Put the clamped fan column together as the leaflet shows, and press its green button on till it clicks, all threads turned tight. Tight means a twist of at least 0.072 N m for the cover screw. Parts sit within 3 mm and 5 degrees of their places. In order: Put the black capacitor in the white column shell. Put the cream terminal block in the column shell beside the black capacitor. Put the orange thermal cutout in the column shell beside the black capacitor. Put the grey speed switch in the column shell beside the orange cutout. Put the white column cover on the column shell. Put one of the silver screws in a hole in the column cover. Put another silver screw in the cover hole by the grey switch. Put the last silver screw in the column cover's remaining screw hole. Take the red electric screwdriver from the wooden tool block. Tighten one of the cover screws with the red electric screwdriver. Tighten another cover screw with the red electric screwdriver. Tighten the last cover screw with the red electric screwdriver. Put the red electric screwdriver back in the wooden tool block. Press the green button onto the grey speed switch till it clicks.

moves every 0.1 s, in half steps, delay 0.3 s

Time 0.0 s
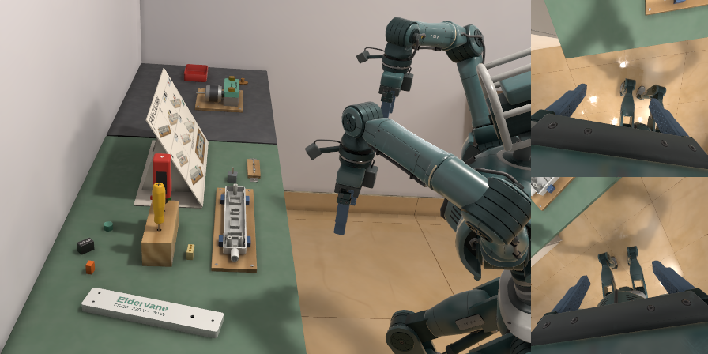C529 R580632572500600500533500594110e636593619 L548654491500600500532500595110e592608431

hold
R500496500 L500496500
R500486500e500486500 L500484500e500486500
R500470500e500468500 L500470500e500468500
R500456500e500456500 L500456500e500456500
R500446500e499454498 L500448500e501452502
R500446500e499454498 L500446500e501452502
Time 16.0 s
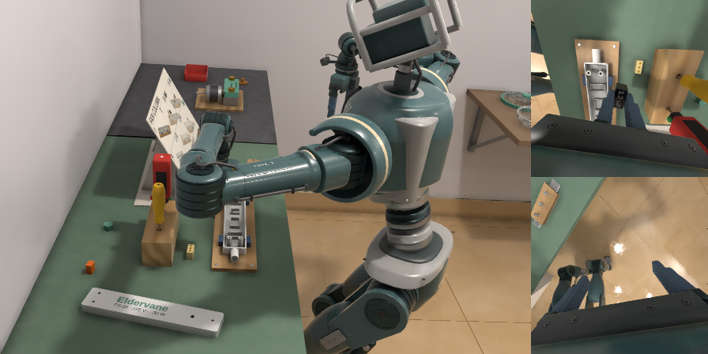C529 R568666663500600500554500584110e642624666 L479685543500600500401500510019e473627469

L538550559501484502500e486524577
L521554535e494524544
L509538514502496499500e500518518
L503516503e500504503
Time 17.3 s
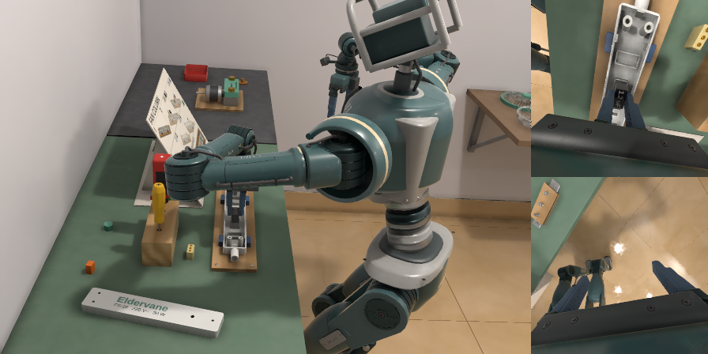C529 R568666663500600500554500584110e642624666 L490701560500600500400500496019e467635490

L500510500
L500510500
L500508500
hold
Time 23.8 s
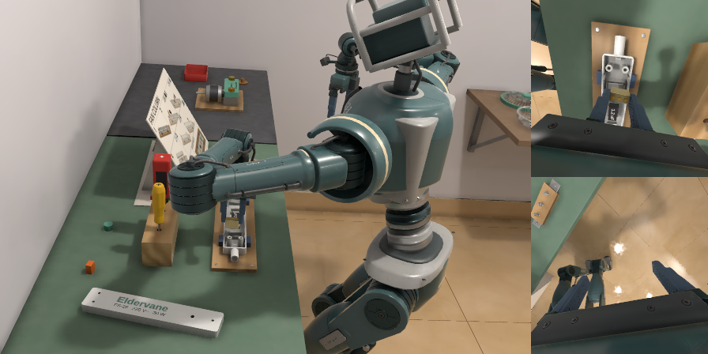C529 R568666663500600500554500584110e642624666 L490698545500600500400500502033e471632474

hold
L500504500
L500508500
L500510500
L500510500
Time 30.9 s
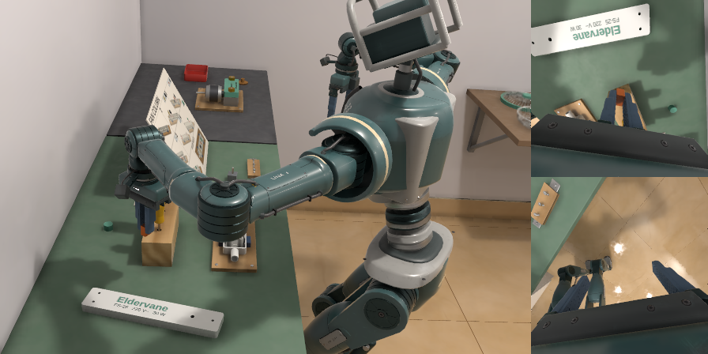C529 R568666663500600500554500584110e642624666 L447679511499600500421499561013e487626447

L579514577502534499500
L573518579502534499500
L569522583500534500500
L563524588500534500500
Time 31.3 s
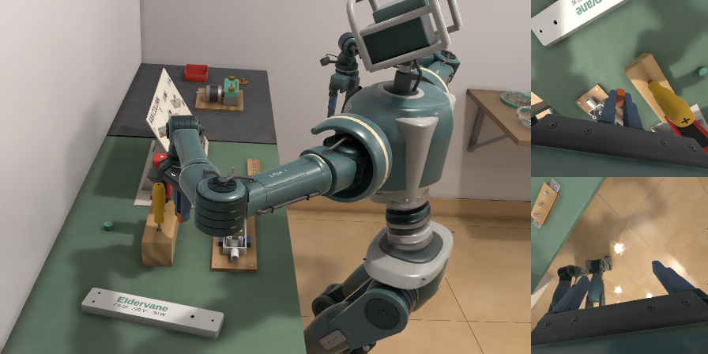C529 R568666663500600500554500584110e642624666 L465679525499600501438499579013e482625453

L555528592502534499500
L545532595502532499500e458506603
L538534596500532500500
L533536597500532500500
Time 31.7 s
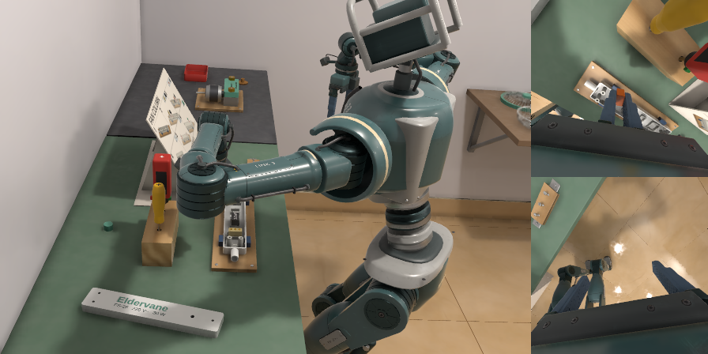C529 R568666663500600500554500584110e642624666 L478684542499600500460499592013e472627470

L533538597502532499500
L530540589502530499500
L522546565501522502500
L512550537501512502500
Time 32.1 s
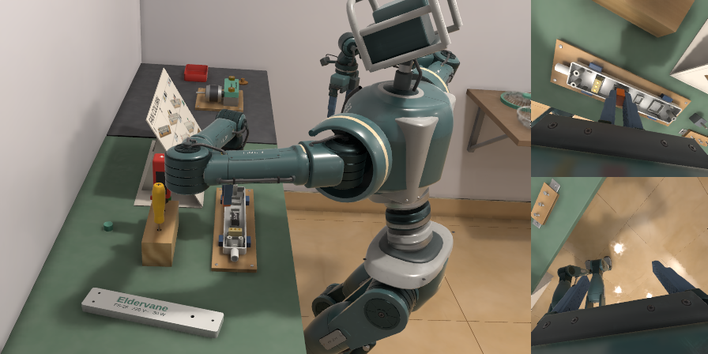C529 R568666663500600500554500584110e642624666 L486691562500600500482500598013e466630493

L503534513
hold
hold
L500498500500500500500
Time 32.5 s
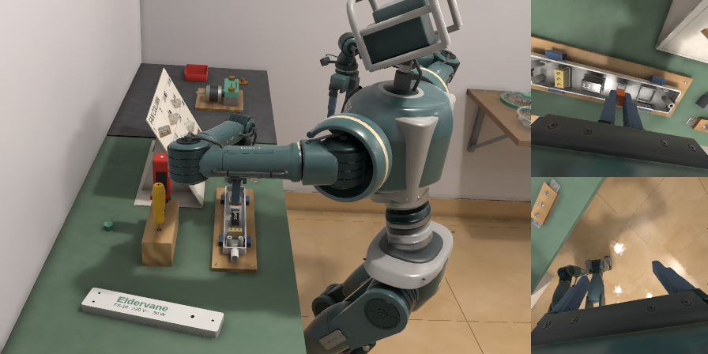C529 R568666663500600500554500584110e642624666 L490701574500600500495500600013e466635504

L500500500
L500504500
L500510500
L500512500499502498500
L500510500
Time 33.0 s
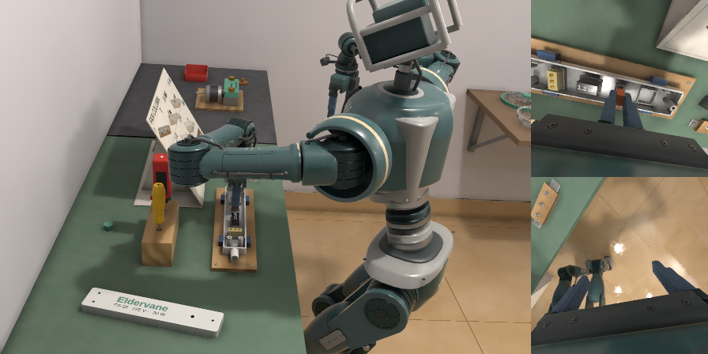C529 R568666663500600500554500584110e642624666 L490701574500600501495499600013e466635504

L500510500
L500510500
L500510500
L500508500
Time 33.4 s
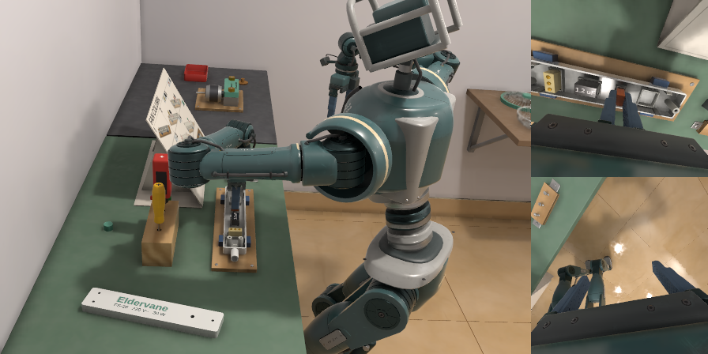C529 R568666663500600500554500584110e642624666 L490703574500600500496500600013e466636504

L500506500
L500504500
hold
hold
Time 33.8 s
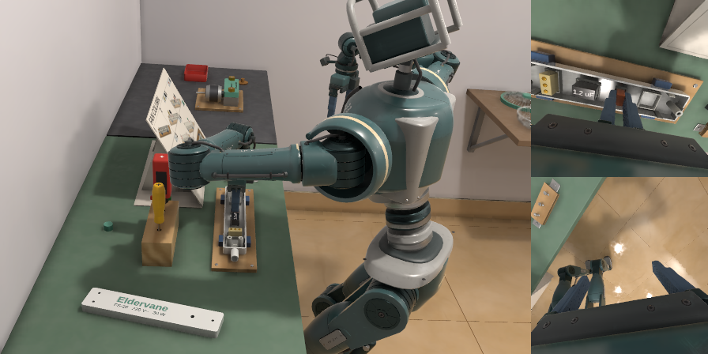C529 R568666663500600500554500584110e642624666 L490705574500600500496500600013e466637505

L500502500500500500510
L500502500500500500509
hold
hold
L500492500
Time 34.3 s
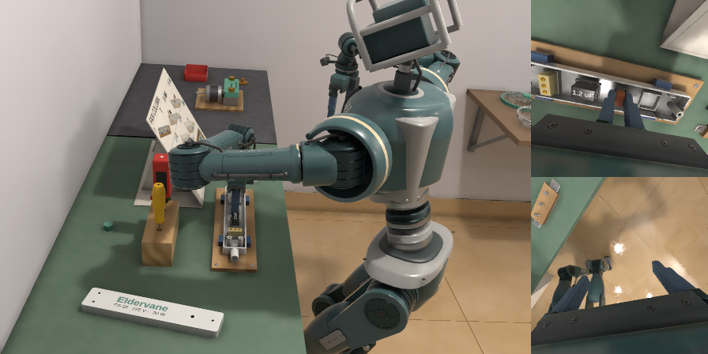C529 R568666663500600500554500584110e642624666 L490706574500600500496500600022e466637505

L499470508
L498450523500500500523
L496458558500504500500
L494478593500506500500
L494492612500508500500
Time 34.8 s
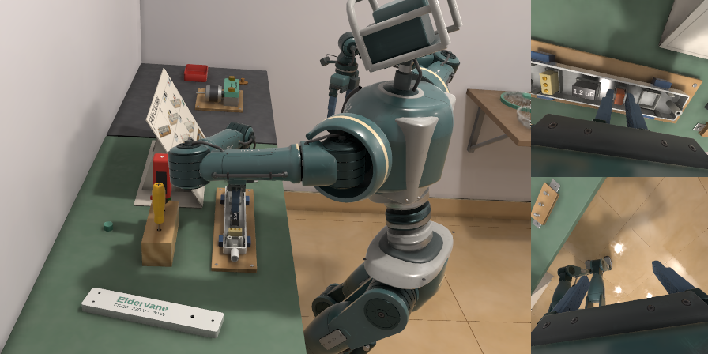C529 R568666663500600500554500584110e642624666 L490702576500600500496500600022e466635506

L493496614501508502500
L492498613501508502500
L492500613501508502500
L492500613503508500500
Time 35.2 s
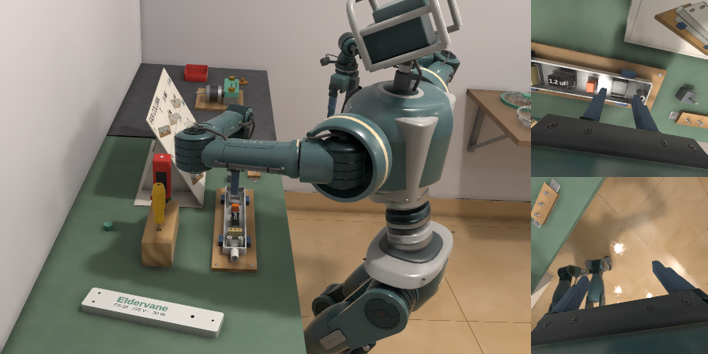C529 R568666663500600500554500584110e642624666 L488697594500600500501500600045e470634525

L493502607503506500500
L495514585501504502500
L497524557501504502500
L497520528
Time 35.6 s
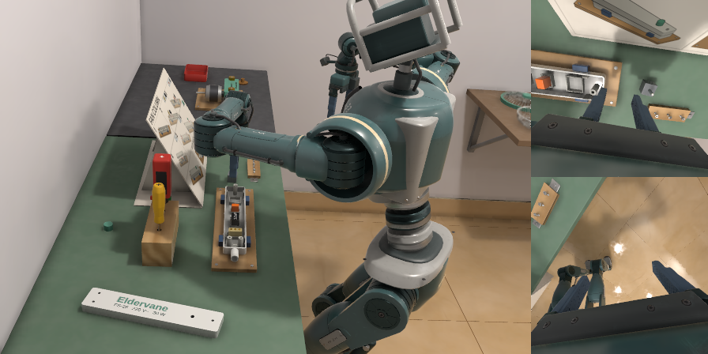C529 R568666663500600500554500584110e642624666 L487697617500600500506500600045e480635545

hold
hold
L499504498
L497520500
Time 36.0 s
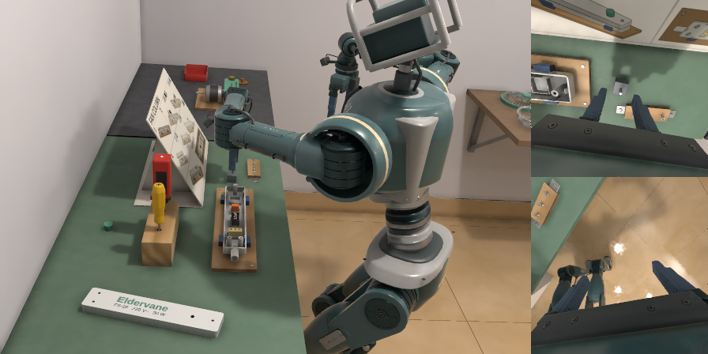C529 R568666663500600500554500584110e642624666 L486700628500600501508499600045e486637553

L500540500498500501494
L500548500
L500544500
L500526500
